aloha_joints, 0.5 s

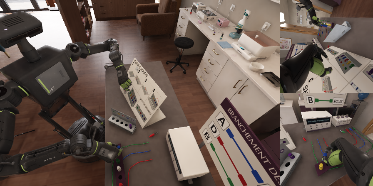R joints 75 45 -81 94 59 -46 73, 596 -120 110, 5 50 -87, 100 -9 0, 1, tips 15 35 124, 16 59 125, 7 44 66, -10 40 59, -21 40 53. L joints 48 70 -40 129 67 -61 -25, 460 242 178, 53 22 -82, -38 93 1, 24, tips 15 -20 124, 15 -74 126, 7 -43 74, -10 -40 66, -21 -39 59. Torso joints 440. Base. Camera 804 -276 842, -29 58 -76, 89 45 0
[0.837, 1.215, -0.692, 2.252, 1.167, -1.064, -0.439, 0.25, 0.015, -0.020, 0.124, 0.015, -0.074, 0.126, 0.007, -0.043, 0.074, -0.010, -0.040, 0.066, -0.021, -0.039, 0.059, 1.317, 0.779, -1.422, 1.644, 1.031, -0.809, 1.267, 0.01, 0.015, 0.035, 0.124, 0.016, 0.059, 0.125, 0.007, 0.044, 0.066, -0.010, 0.040, 0.059, -0.021, 0.040, 0.053, 0.440, 0.000, 0.000, 0.000]

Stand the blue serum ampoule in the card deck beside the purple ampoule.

[0.833, 1.217, -0.693, 2.254, 1.163, -1.060, -0.437, 0.25, 0.015, -0.020, 0.124, 0.015, -0.074, 0.125, 0.006, -0.043, 0.074, -0.010, -0.040, 0.066, -0.021, -0.039, 0.059, 1.317, 0.485, -1.415, 1.689, 0.680, -1.161, 1.803, 0.00, 0.017, 0.047, 0.120, 0.018, 0.047, 0.121, 0.007, 0.045, 0.062, -0.011, 0.042, 0.056, -0.021, 0.041, 0.052, 0.442, 0.000, 0.000, 0.000]
